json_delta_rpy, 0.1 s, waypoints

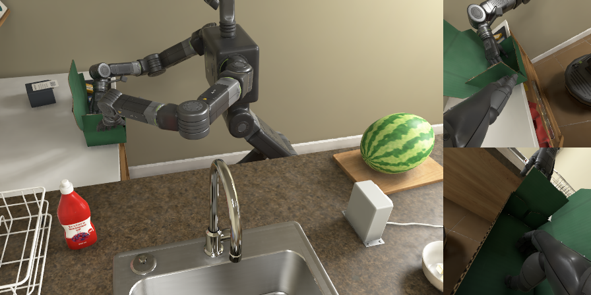R 542 -56 857, 1 0 -100, 18 98 0, 61, tips 15 8 124, 21 86 125, 4 83 125, -12 85 122, -27 87 109. L 482 213 927, -4 15 -99, -25 96 16, 31, tips 56 -104 75, 27 -145 95, 4 -153 102, -18 -145 97, -40 -123 85. Base. Camera 397 1415 1740, -20 -78 -59, -97 24 2

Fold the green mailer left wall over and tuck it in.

{"right": {"position": {"x": -3.6, "y": -2.6, "z": -14.8}, "rotation": {"roll": -1.3, "pitch": 0.7, "yaw": 0.1}, "grip": 0.61, "thumb": {"thumb_x": 0.3, "thumb_y": 2.0, "thumb_z": 0.4}, "index": {"index_x": 0.0, "index_y": -2.4, "index_z": 0.3}, "middle": {"middle_x": 0.2, "middle_y": 0.0, "middle_z": 1.1}, "ring": {"ring_x": 0.1, "ring_y": 0.2, "ring_z": -0.1}, "little": {"little_x": -0.5, "little_y": -0.2, "little_z": 0.0}}, "left": {"position": {"x": -10.0, "y": 66.3, "z": 3.4}, "rotation": {"roll": -3.7, "pitch": -0.7, "yaw": 3.3}, "grip": 0.33, "thumb": {"thumb_x": 0.6, "thumb_y": 0.1, "thumb_z": -0.1}, "index": {"index_x": 0.0, "index_y": -1.6, "index_z": -2.5}, "middle": {"middle_x": -0.1, "middle_y": -0.9, "middle_z": -1.2}, "ring": {"ring_x": -0.9, "ring_y": -0.7, "ring_z": 0.2}, "little": {"little_x": -0.3, "little_y": -0.2, "little_z": -0.1}}, "base": {"forward": -0.1, "left": 0.1, "turn_left": 0.0}}
